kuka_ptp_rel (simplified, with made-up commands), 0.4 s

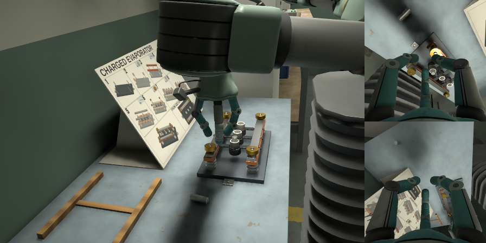R joints 108 57 -94 100 -121 123 53, 476 -338 1054, -1 1 -100, -62 78 1, 25, tips 0 -21 147, 18 10 147, -18 10 147. L joints 101 27 -97 116 -113 100 43, 419 79 967, 0 -1 -100, 97 -24 0, 32, tips 0 24 146, 21 -12 147, -21 -12 146. Torso joints 350. Base. Camera 272 738 1289, 31 -87 -39, -95 -30 -8

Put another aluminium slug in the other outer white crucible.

R: PTP_REL {A1 -1.59, A2 -1.29, A3 -2.33, A4 -19.48, A5 -2.90, A6 -1.34, A7 -2.05}
R: GRIP(25.9)
L: PTP_REL {A1 -0.27, A2 9.28, A3 -3.42, A4 -3.44, A5 -0.78, A6 -1.49, A7 -9.45}
L: GRIP(32.3)
